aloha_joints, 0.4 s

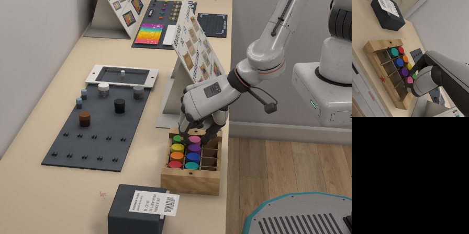R joints -40 21 121 -89 40 82, 554 249 58, 10 -32 -94, 99 16 5, 12, tips 22 43 177, 21 92 178, 9 62 96, -14 59 86, -30 57 78. Torso joints 523. Base. Camera 801 1549 859, -13 -86 -49, -99 13 2
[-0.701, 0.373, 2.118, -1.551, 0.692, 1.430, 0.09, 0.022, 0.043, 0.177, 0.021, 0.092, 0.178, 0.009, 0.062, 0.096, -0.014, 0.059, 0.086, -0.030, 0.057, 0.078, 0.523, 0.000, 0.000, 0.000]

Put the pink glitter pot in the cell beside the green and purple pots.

[-0.702, 0.372, 2.120, -1.553, 0.693, 1.432, 0.10, 0.022, 0.042, 0.177, 0.021, 0.093, 0.178, 0.009, 0.062, 0.096, -0.014, 0.059, 0.086, -0.030, 0.057, 0.078, 0.523, 0.000, 0.000, 0.000]
